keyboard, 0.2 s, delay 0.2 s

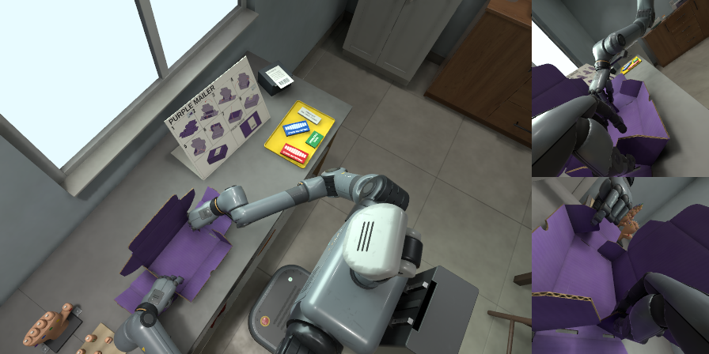R -175 1186 377, -29 95 12, -86 -20 -48, 0, tips 14 42 122, 24 53 125, 6 45 64, -14 43 57. L -225 1158 153, 9 96 26, -35 28 -90, 20, tips 17 -21 124, 26 -71 125, 6 -44 75, -13 -40 67. Camera 1232, 6 90 44, 100 -6 0

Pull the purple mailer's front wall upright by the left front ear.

L> a1 s2 x5 thumb 0 -7 0 index 0 5 0
